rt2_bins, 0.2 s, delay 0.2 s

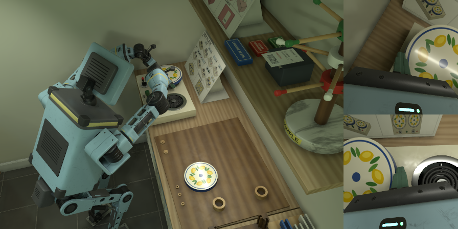R 706 -6 99, 55 -12 -83, -25 -97 -3, 0. L 762 212 108, 55 -9 -83, -22 -98 -3, 0. Base. Camera -317 -1222 1420, 45 55 -70, 74 -67 -6

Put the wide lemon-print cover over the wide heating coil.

0 128 128 128 128 128 128 255 128 128 128 128 128 128 254 128 128 128
